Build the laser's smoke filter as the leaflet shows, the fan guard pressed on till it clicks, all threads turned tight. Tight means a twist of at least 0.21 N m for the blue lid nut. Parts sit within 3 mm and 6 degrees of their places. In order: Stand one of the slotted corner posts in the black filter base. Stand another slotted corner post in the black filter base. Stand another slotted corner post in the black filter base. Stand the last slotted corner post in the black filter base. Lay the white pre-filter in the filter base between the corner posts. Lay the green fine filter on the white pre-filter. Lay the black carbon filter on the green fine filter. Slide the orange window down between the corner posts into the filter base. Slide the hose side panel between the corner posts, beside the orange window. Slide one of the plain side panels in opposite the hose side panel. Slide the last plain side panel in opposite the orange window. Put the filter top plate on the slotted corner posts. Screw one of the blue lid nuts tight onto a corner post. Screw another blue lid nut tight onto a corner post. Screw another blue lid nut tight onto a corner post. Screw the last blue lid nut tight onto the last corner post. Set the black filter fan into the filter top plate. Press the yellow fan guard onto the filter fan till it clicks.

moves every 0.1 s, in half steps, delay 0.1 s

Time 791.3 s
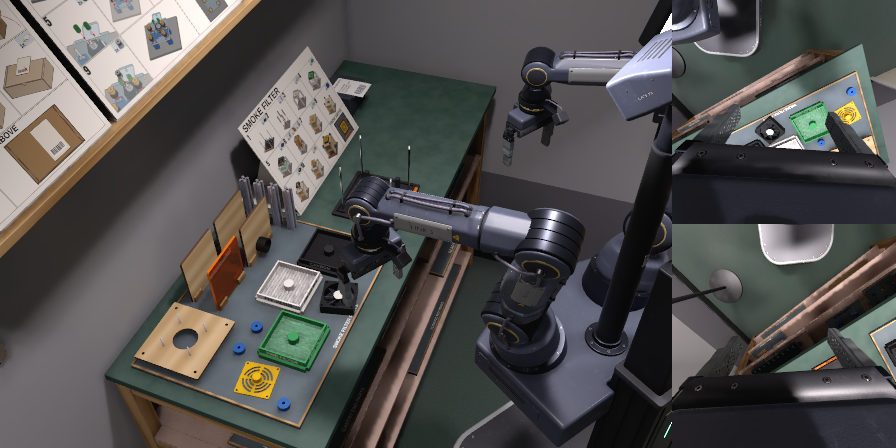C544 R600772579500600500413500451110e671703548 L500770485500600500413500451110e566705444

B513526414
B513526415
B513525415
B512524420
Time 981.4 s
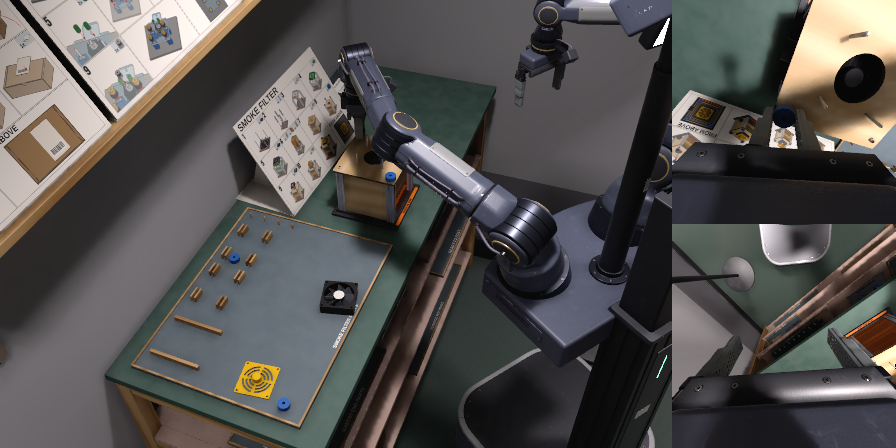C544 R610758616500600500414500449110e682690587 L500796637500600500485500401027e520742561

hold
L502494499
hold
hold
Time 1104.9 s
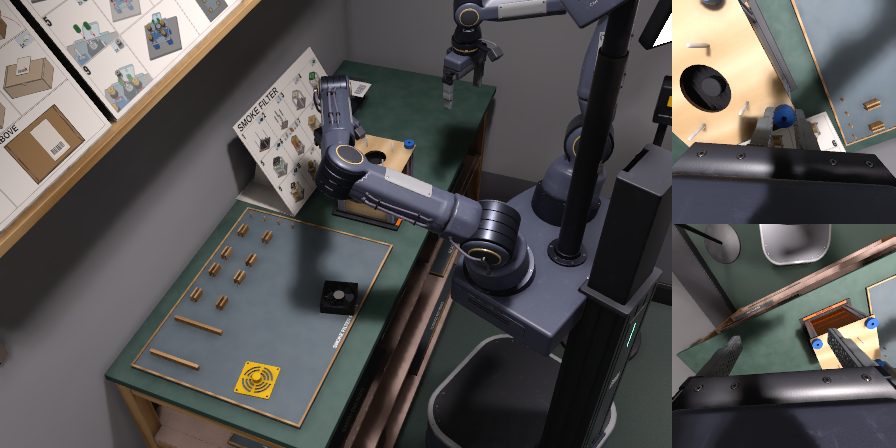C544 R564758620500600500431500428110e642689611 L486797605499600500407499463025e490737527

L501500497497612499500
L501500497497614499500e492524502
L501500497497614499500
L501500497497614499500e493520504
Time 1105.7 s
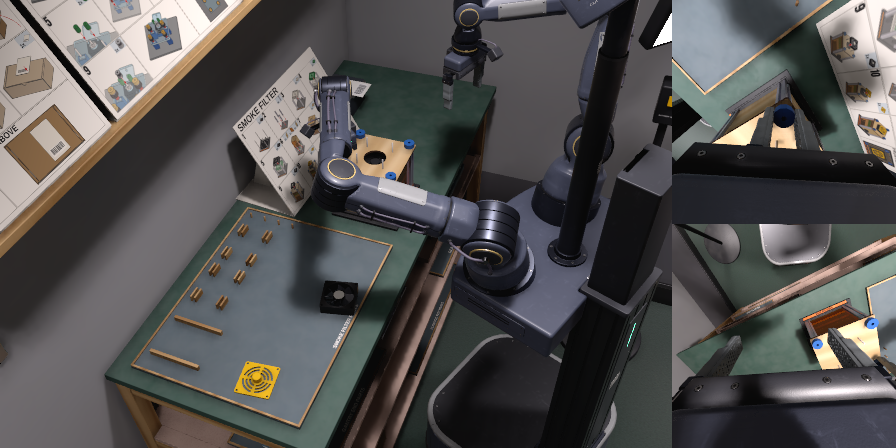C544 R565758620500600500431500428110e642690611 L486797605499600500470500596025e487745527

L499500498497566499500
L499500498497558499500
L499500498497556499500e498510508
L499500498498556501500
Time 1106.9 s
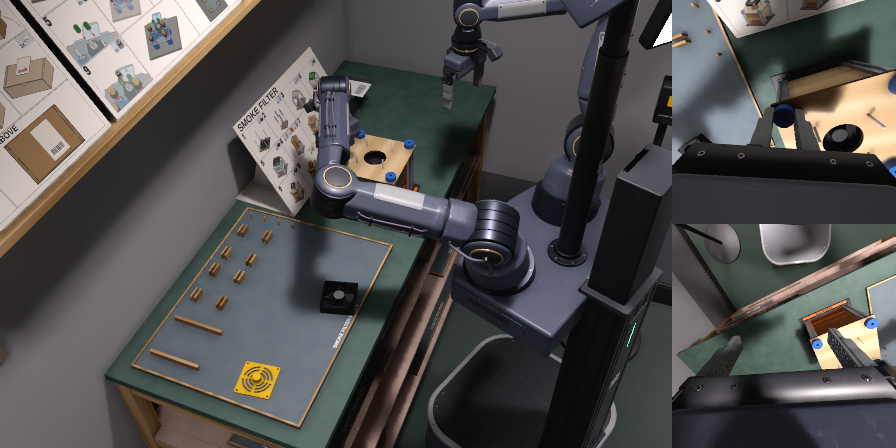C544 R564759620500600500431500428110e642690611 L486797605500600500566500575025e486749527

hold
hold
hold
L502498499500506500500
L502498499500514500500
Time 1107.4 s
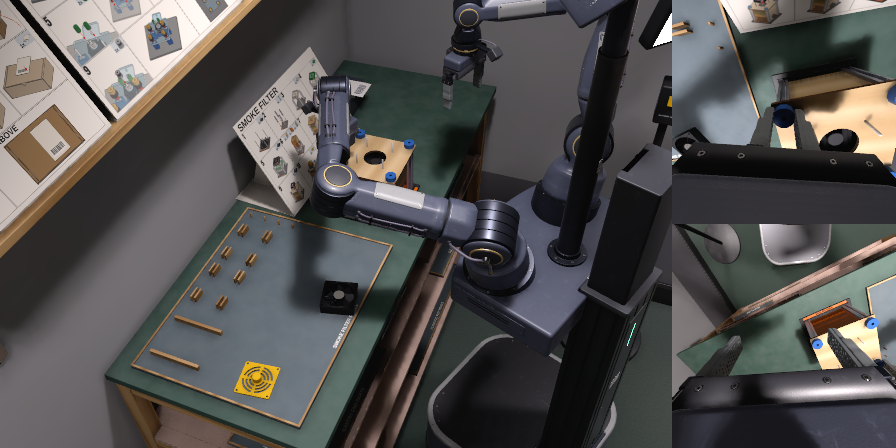C544 R564758620500600500431500428110e642690611 L486797605500600500565500576025e486748527

hold
hold
hold
L502498499500504500511
hold
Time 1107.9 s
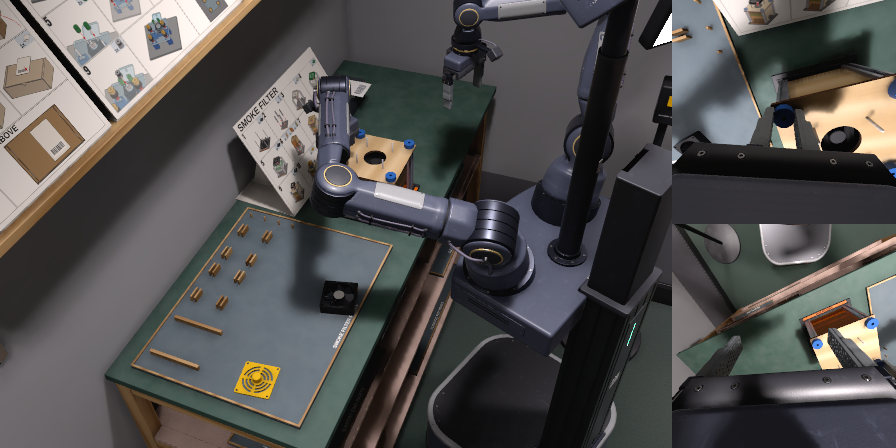C544 R564758620500600500431500428110e642690611 L486797605500600500569500573025e486748527

hold
hold
hold
hold
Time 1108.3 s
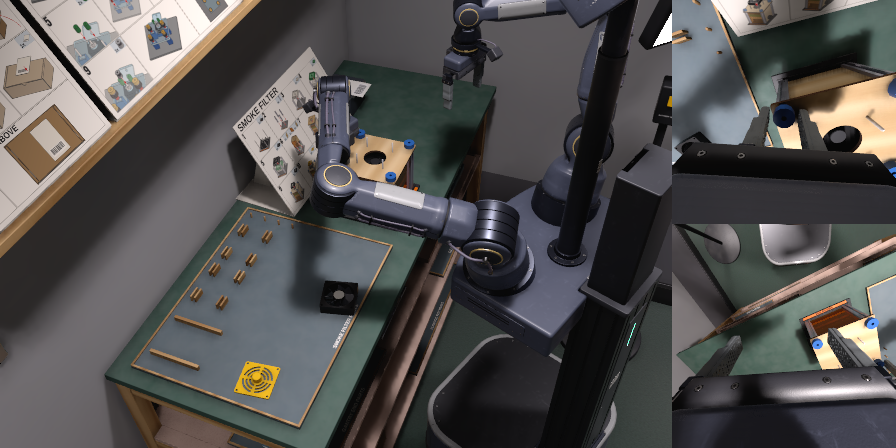C544 R564758620500600500431500428110e642690611 L486797605500600500570500572036e486748527

L502486499
L502464499
L503450489501492502504
L503454471500478500500e511458474
L502474456500468500507e509460457
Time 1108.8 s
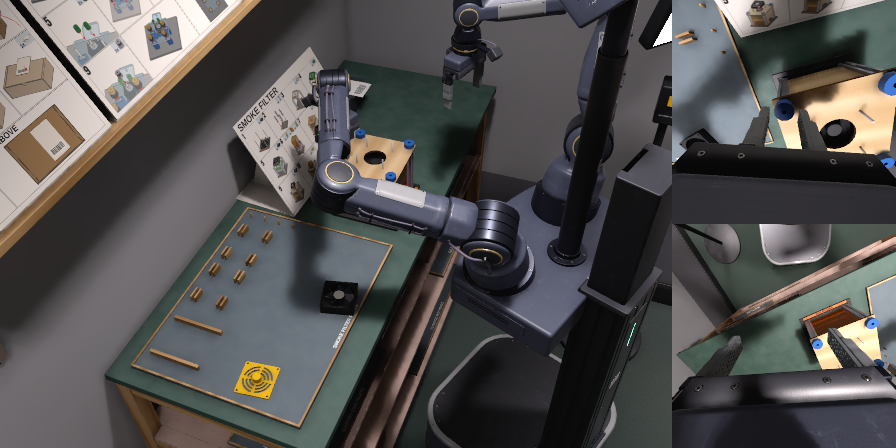C544 R564759620500600500431500428110e642690611 L486790603500600500567500574036e487742525

L500498450500464500500
L500512450500462500504
L500518453500462500500
L500518453500462500504
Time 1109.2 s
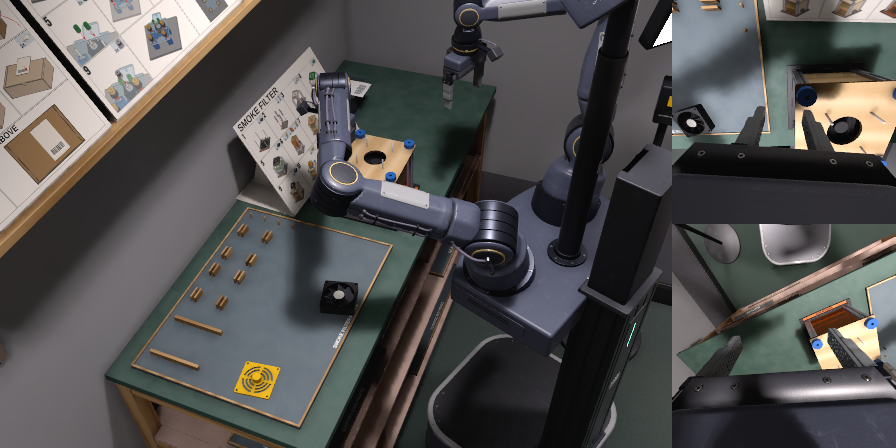C544 R564758620500600500431500428110e642690611 L486790593500600500545500589047e488738514

L501516452500464500500
L501516452500464500504e504498452
L501516452500462500500
L501518452499462498503
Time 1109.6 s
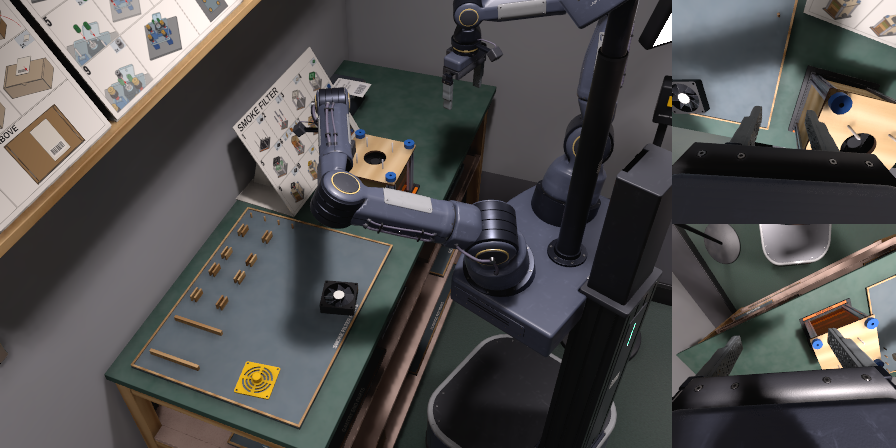C544 R564759620500600500431500428110e642690611 L485794583500600500519500598055e489737504

L500516450500462500500
L501516452500464500504
L502516453500464500500e511496458
L500518453500464500504
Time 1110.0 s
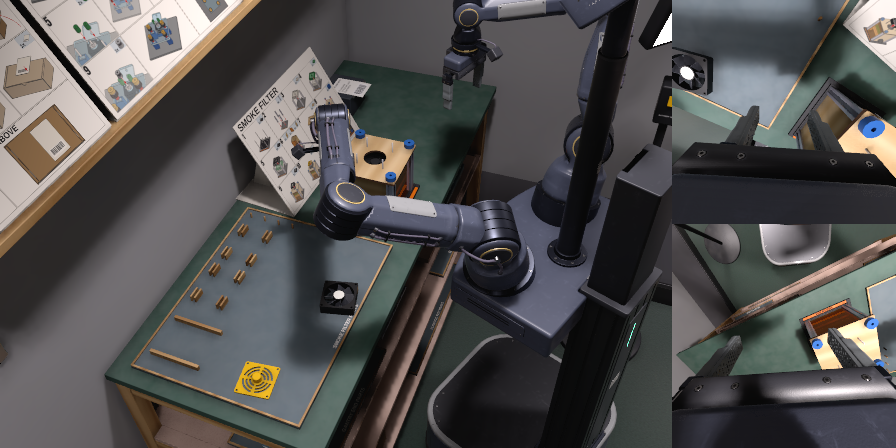C544 R564758619500600500431500428110e642690611 L485798573500600500492500600062e491735494

L500516453500464500500
L500516450500462500504
L501516452500464500500
L501518452500462500504
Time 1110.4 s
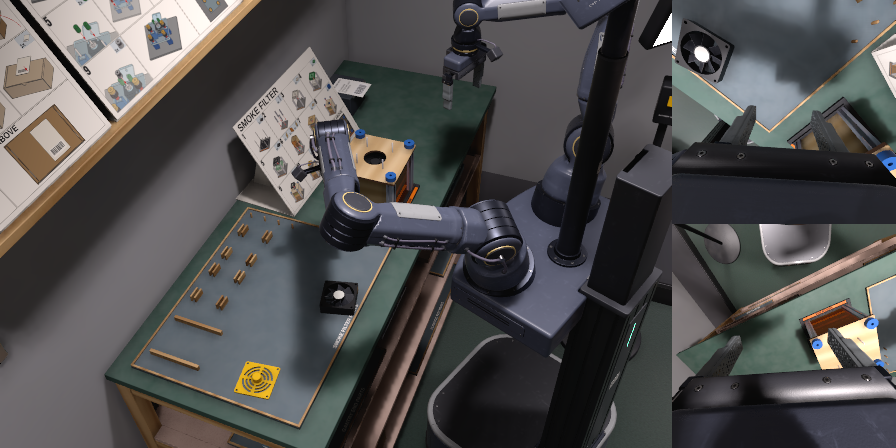C544 R564758620500600500431500428110e642690611 L484802563500600500465500594070e496732485

L502518453500464500500e519494463
L501516452500464500503
L501516452500464500500
L501516452500462500504
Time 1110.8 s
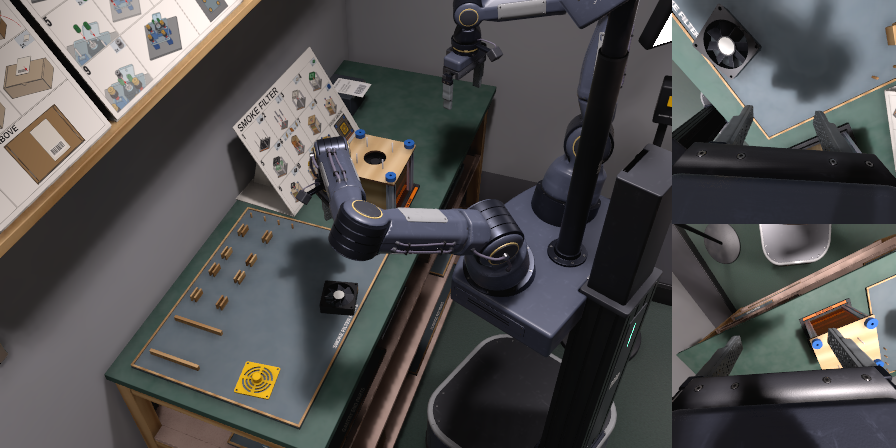C544 R564758619500600500431500428110e642690611 L484806553500600500442499581077e500730477

L501516452500462500500
L502516453500464500504e524494469
L500516453500464500500
L500518453500462500504
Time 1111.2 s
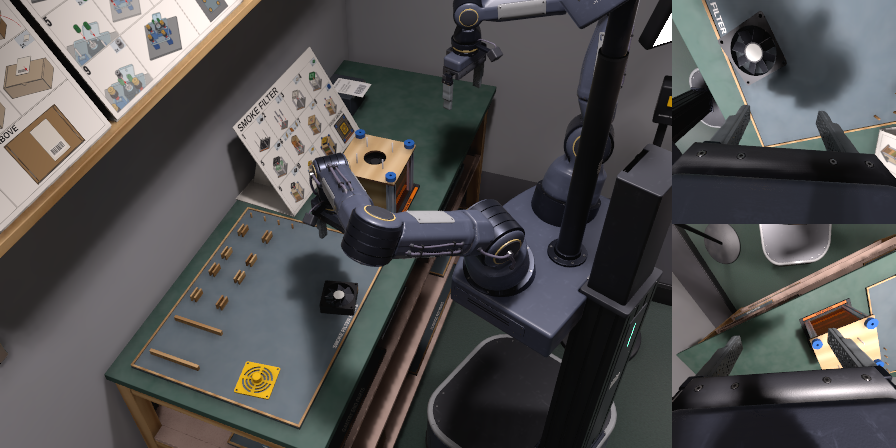C544 R564758619500600500431500428110e642690611 L484809543500600501422499562085e506728470

L501518452500462500500
L502516453500464500503
L501516452500464500500
L501524452500464500504
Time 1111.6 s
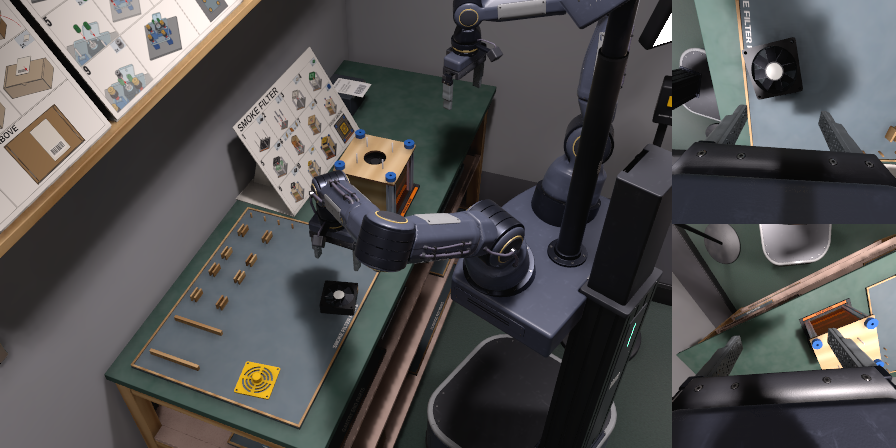C544 R564758619500600500431500428110e642690611 L483813533500600501408499539092e512725465

L501536454500464500500e514506479
L502544465500472500500e500518484
L503546480500486500500e489524492
L503536494e487520498
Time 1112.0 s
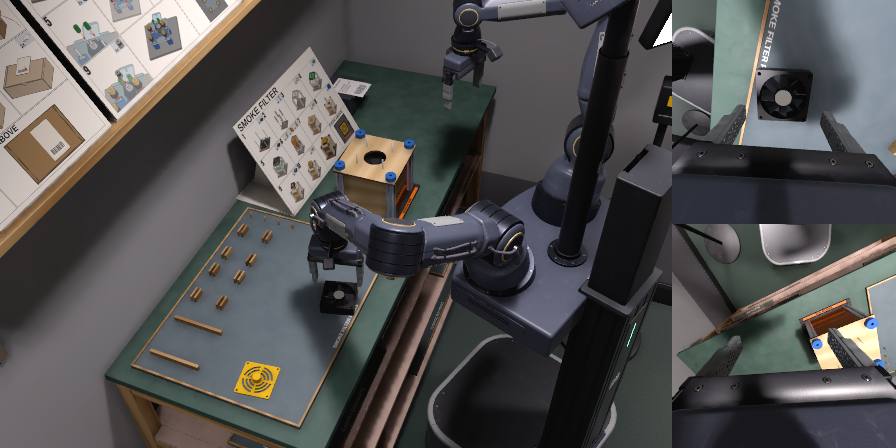C544 R564758619500600500431500428110e642690611 L483822525500600501401500517096e513728462

Le491512500
L503502501498500501500
hold
L502498499500500500500
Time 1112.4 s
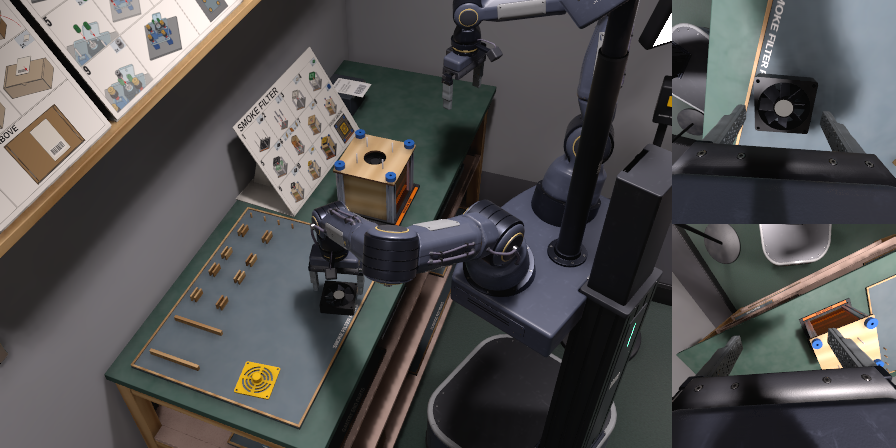C544 R564758619500600500431500428110e642690611 L483825525500600500401500516096e511729462

L502490499500498500500
L502480499500494500500
L503476501500484500500
L503484501500472500500
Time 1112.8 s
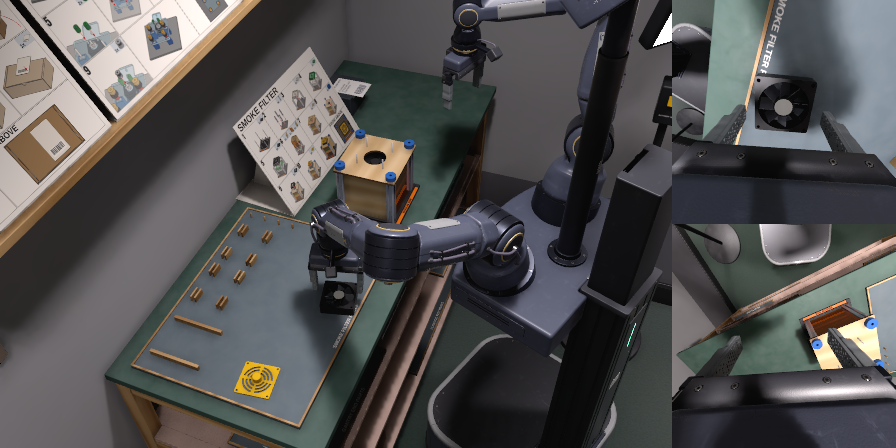C544 R564758619500600500431500428110e642690611 L483823525500600500401500513096e513727462

L502492499500466500500
L502496499500464500500
L504498498500462500500e504494503
L504498500500462500500
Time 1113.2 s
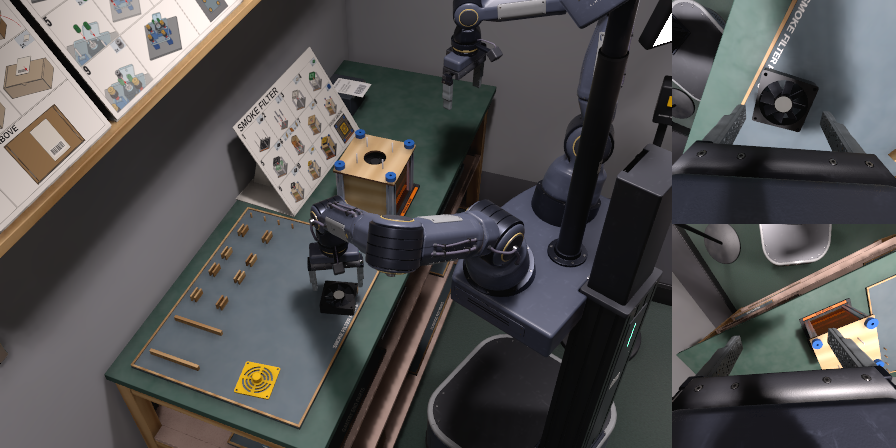C544 R564758619500600500431500428110e642690611 L482821525500600500401500489096e514724464

L504498500500462500500
L503496501500462500500
L502496499500462500503
L502496499500462500500
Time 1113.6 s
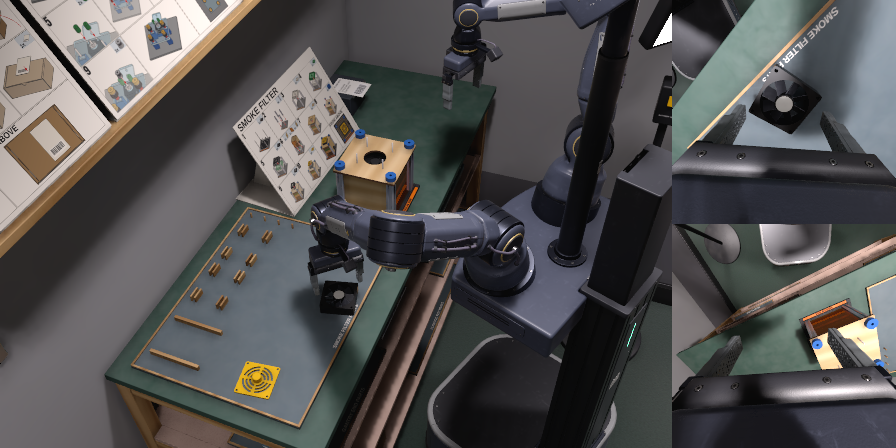C544 R564758619500600500431500428110e642690611 L483821525500600500408500462096e514722466

L502498499500462500500e503492505
L502498499501464502500
L503496501501462502500
L504496500500462500500
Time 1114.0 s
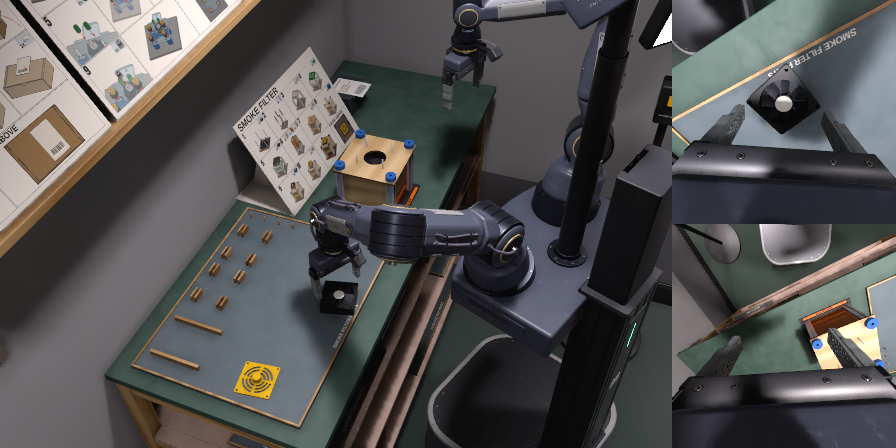C544 R564758619500600500431500428110e642690611 L482821524500600500422500438099e515719467

L504498500500462500500e500494504
L502498499500464500500
L502498499500464500500
L502498499500464500500
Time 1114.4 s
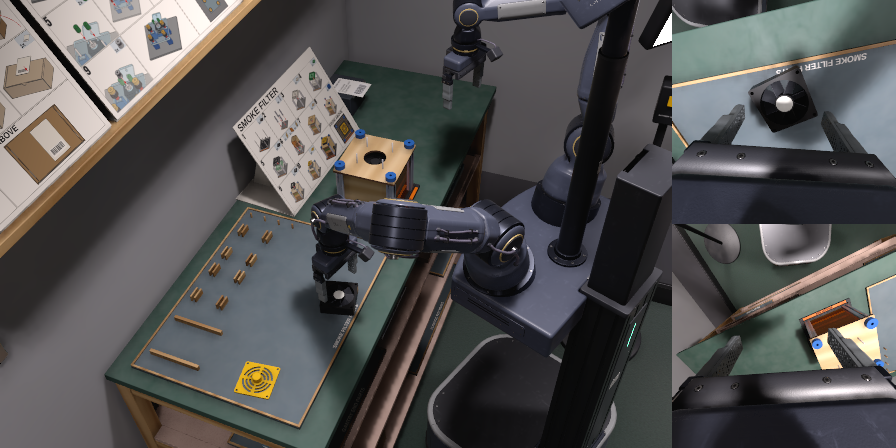C544 R564758619500600500431500428110e642690611 L483821525500600500441500419099e515718469

L503496501500462500500
L503498501500462500500
L502498499500462500500e501496506
L504498498500464500500
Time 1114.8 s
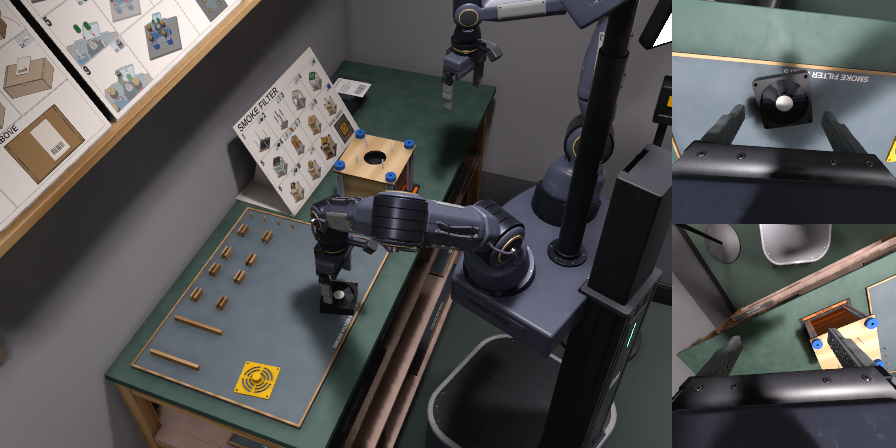C544 R564758620500600500431500428110e642690611 L483821525500600500466500406099e516716471

L504508498500470500500
L504522500500484500500
L503526501500494500500
hold
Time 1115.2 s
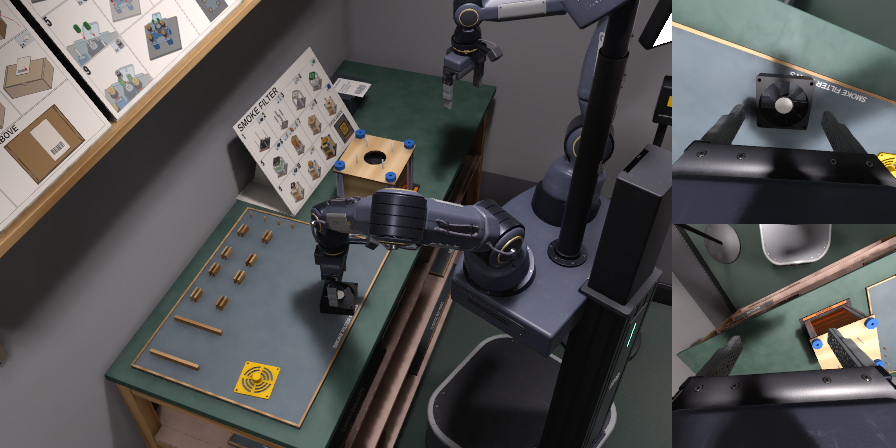C544 R564758620500600500431500428110e642690611 L483824524500600500483500401099e514717472

L502502499
hold
hold
L502516499500500500497
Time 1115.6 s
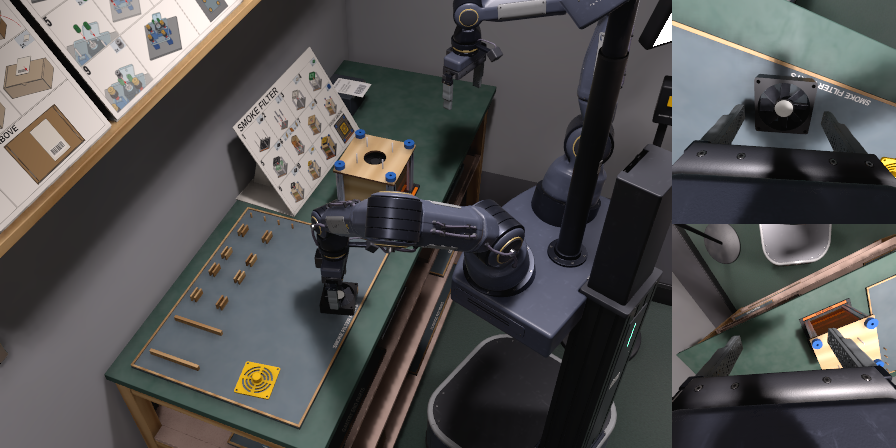C544 R564758619500600500431500428110e642690611 L483825524500600500483500401099e514717472

L502534499
L503542501e475532495
L503534501e479528495
L502518499
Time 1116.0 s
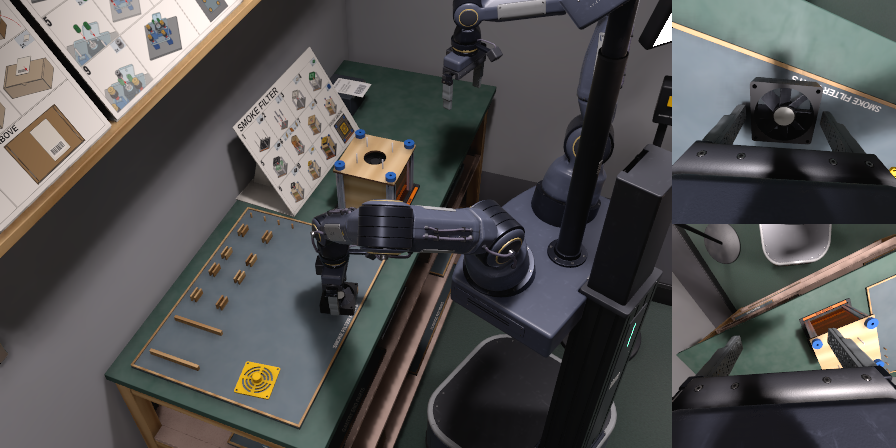C544 R564759620500600500431500428110e642690611 L483833524500600500483500401096e509723471

L502504499
hold
L503498501501500502460
L503498501501500502460
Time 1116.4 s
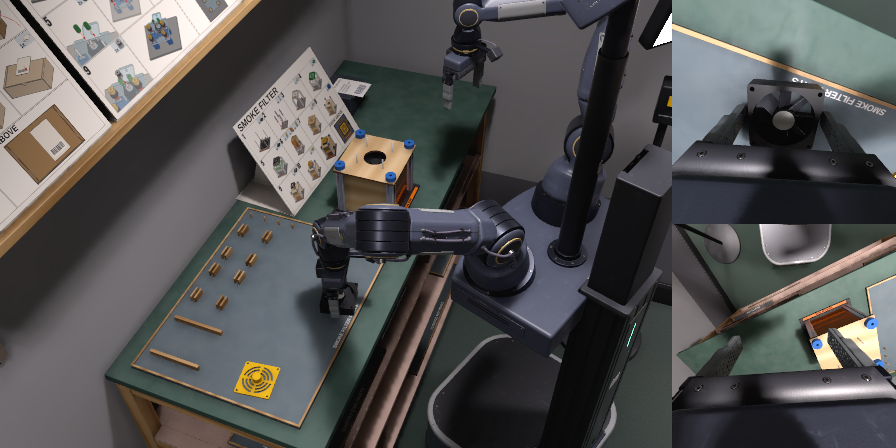C544 R564758619500600500431500428110e642690611 L482833524500600500483500401082e509724471

L502498499500500500460
L502498499500500500490
L503498501500500500490
L503498501500500500490
hold
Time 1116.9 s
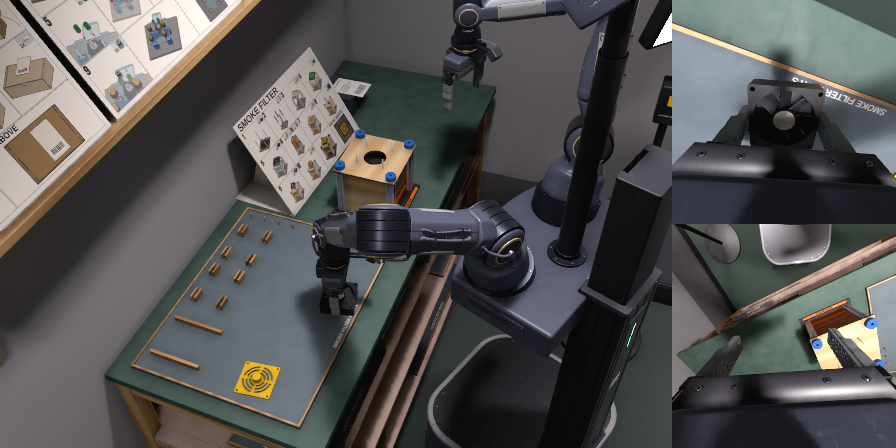C544 R564758619500600500431500428110e642690611 L483833524500600500483500401081e509723471

hold
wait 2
L503476501
L503450501
L506424506
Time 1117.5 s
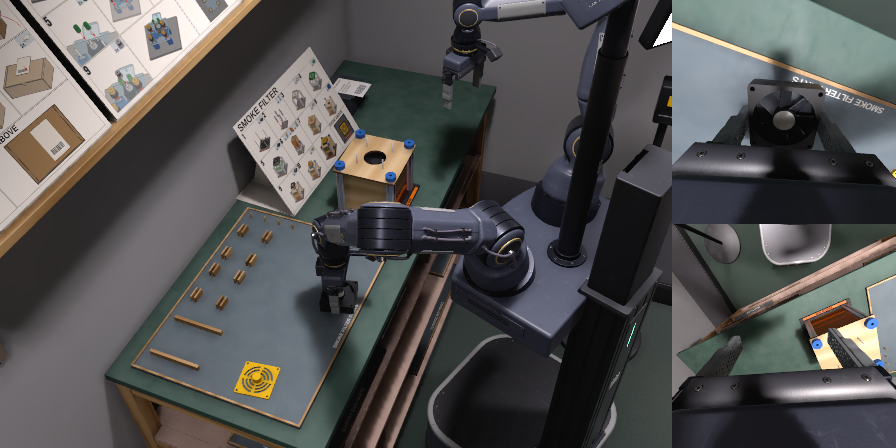C544 R564758619500600500431500428110e642690611 L482829525500600500483500401081e512720471

L509408518e544448510
L512402539500504500500e539452518
L516410555e525462525
L522428575500506500500e504478532
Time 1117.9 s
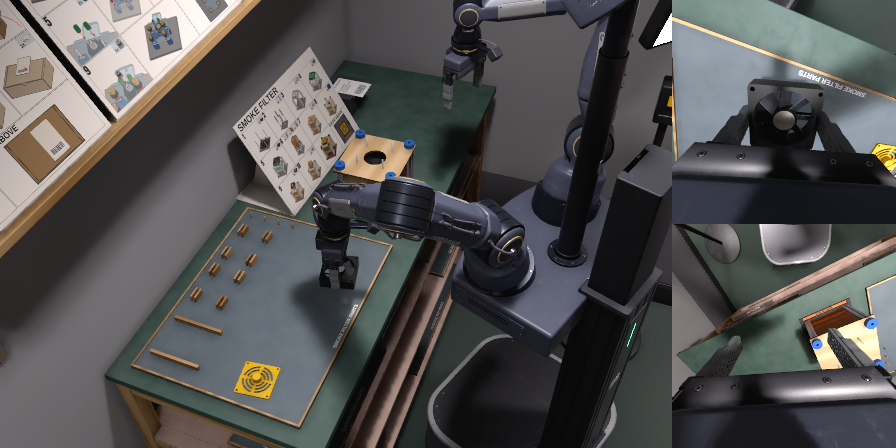C544 R564759619500600500431500428110e642690611 L485810532500600500482500402081e520710475

L526440586500508500500e485490535
L529454593500508500500e469504539
L529460598500508500500e460512544
L529464598500508500500e454516550
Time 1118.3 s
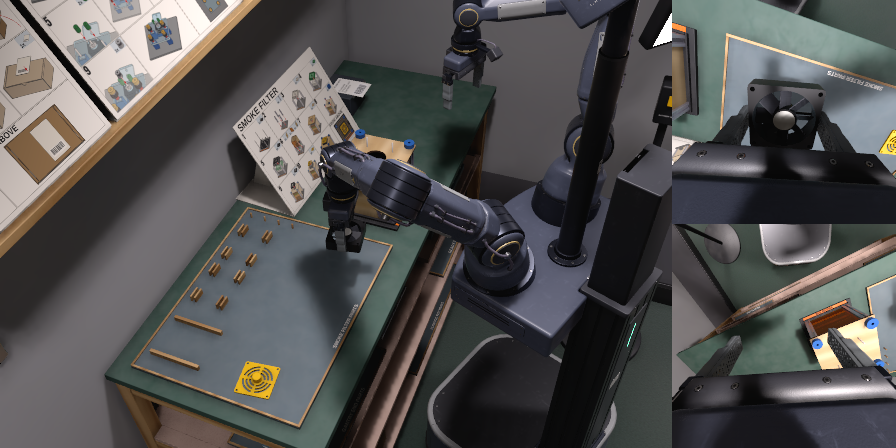C544 R564759620500600500431500428110e642690611 L490800551500600499476499403081e514710483

L529464598502508499500e455516556
L529464598502508499500e457516564
L530464599500508500500e459518572
L529462600501508502500e462520577
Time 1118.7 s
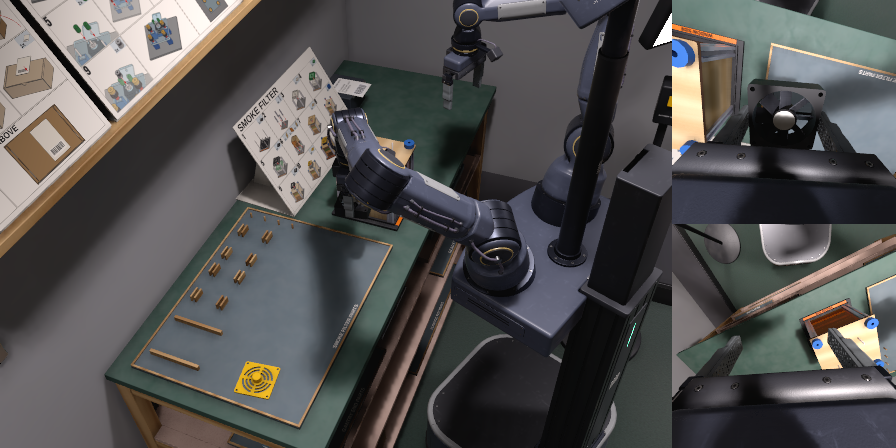C544 R564758619500600500431500428110e642690611 L496792572500600499471500404081e505713497

L529464598501508502500
L529464598502508499500
L530462599500508500500
L529462600500508500500e489520594
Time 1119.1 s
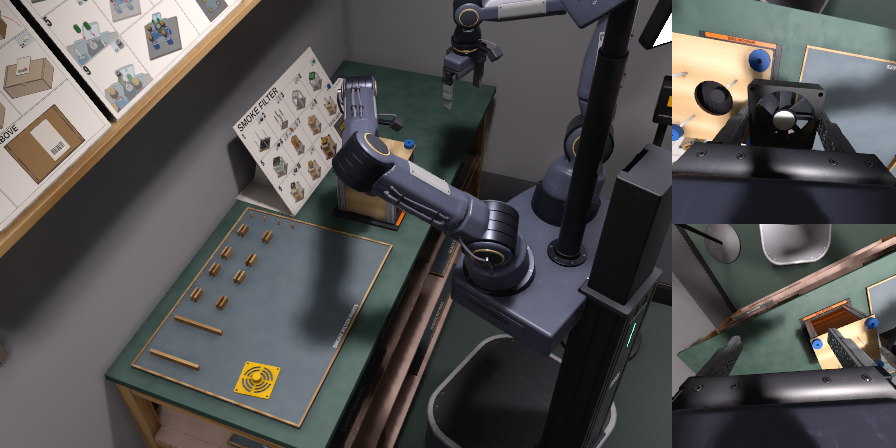C544 R564758620500600500431500428110e642690611 L502785592500600500465500406081e501716515

L529466598501508502500e494522594
L527480590503506501500e498524590
L524496578503506501500
L515518549
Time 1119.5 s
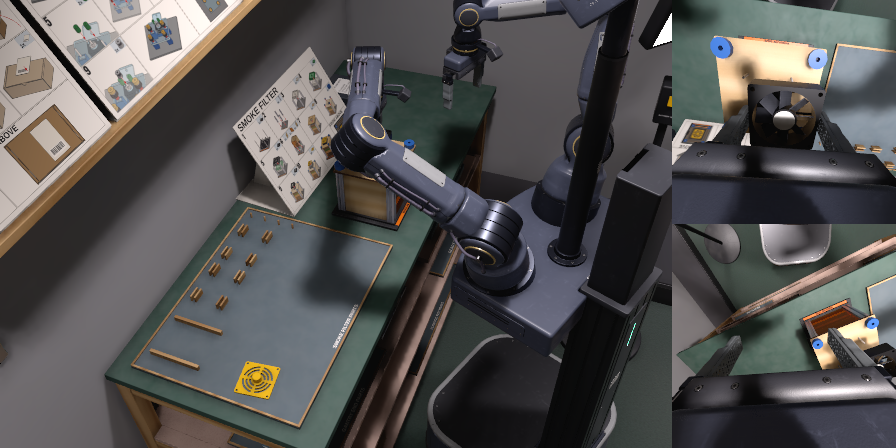C544 R564758620500600500431500428110e642690611 L508781611500600500461500408081e501721533

L508532519500502500500
L502526499
L501508497
hold
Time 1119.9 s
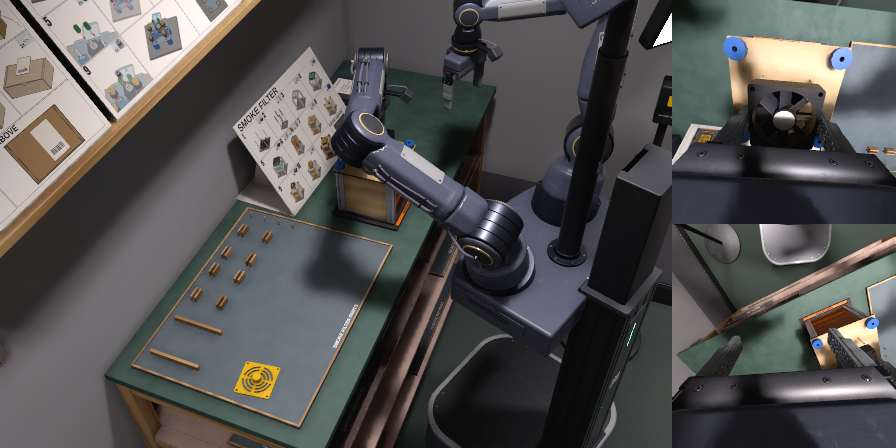C544 R564758620500600500431500428110e642690611 L509786614500600500460500408081e500723536

hold
hold
L501502497
L501508497
L502510499
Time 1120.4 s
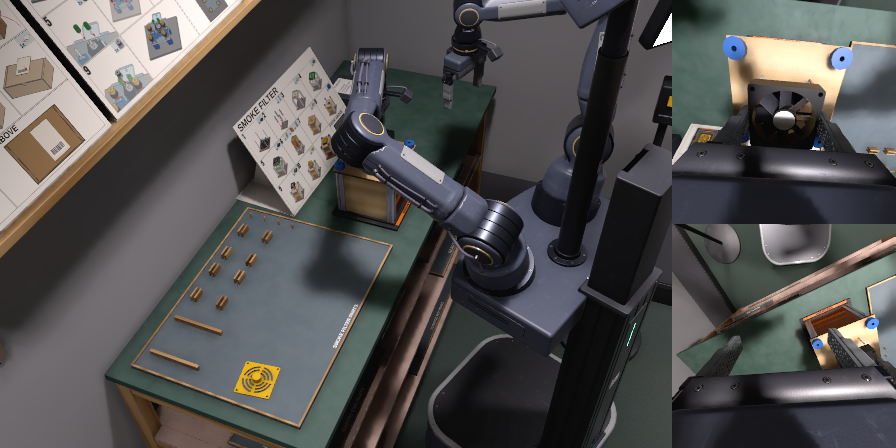C544 R565758620500600500431500428110e642690611 L509786614500600500460500408081e500723536

L502510499
L502510499
L501510497
L504508498
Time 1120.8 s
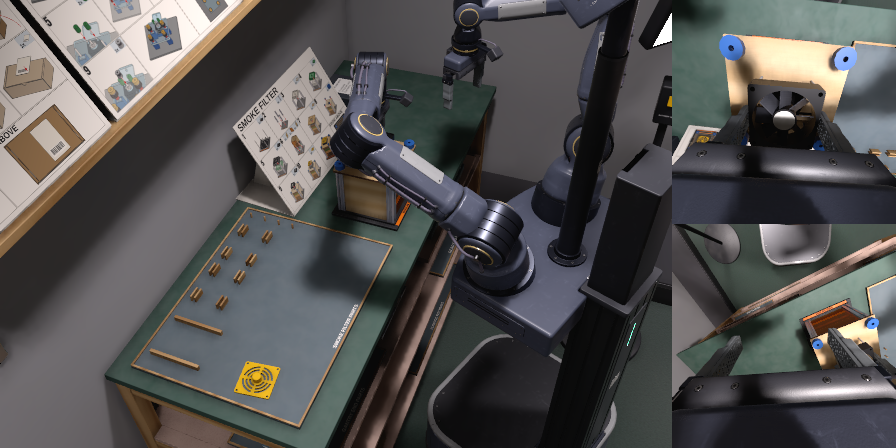C544 R565758620500600500431500428110e642690611 L509789614500600500460500408081e500724536

L504504498
hold
hold
L502514499
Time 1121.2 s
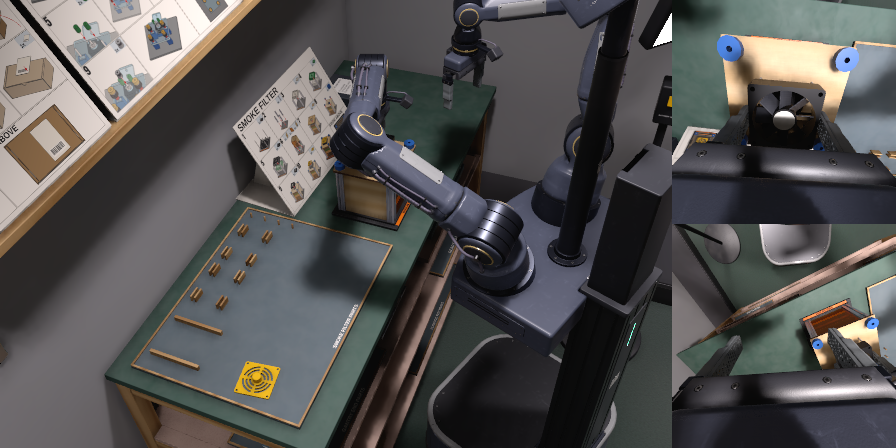C544 R565758620500600500431500428110e642690611 L509790614500600500460500408081e500724536

L500528500
L500532500e488518504
L502524499e490516503
L502512499
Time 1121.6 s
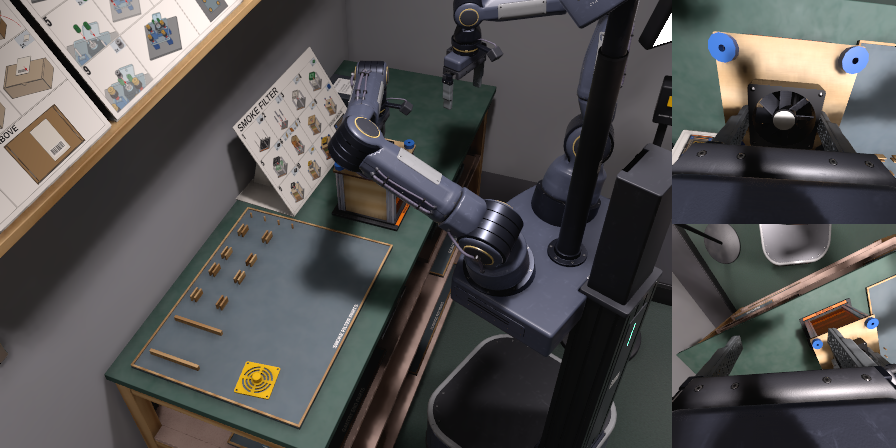C544 R564758620500600500431500428110e642690611 L509795614500600500460500408081e498727537

hold
hold
L502500499500500500513
hold
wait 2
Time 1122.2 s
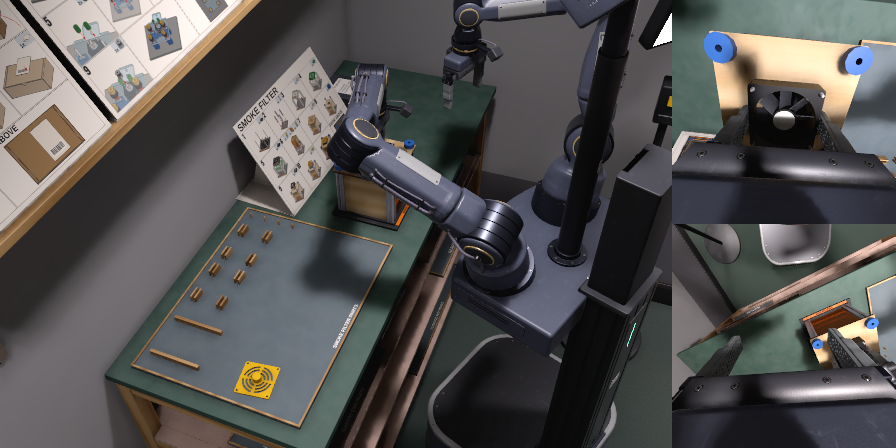C544 R564758620500600500431500428110e642690611 L509796614500600500460500408085e498727537

hold
L501498497
L501494497
L501472497
L499448494
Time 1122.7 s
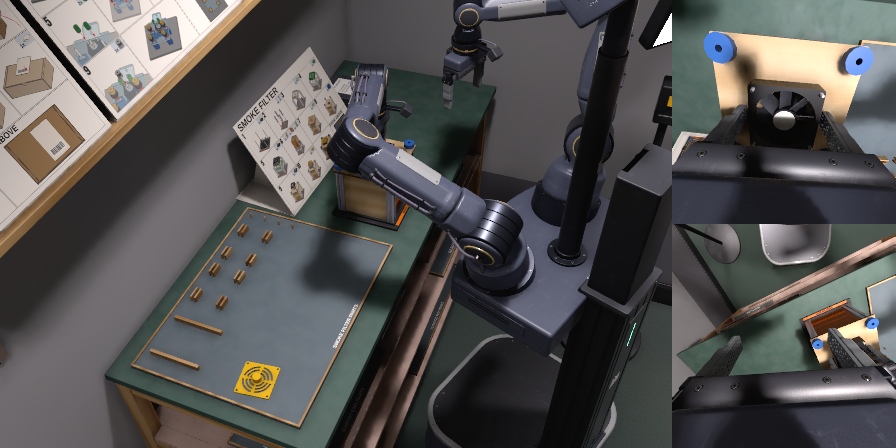C544 R564758620500600500431500428110e642690611 L509796614500600500460500408094e498726537

L491432475500498500497
L478432450e506470447
L465462421500498500500e499476421
L455500404500498500500e496484407
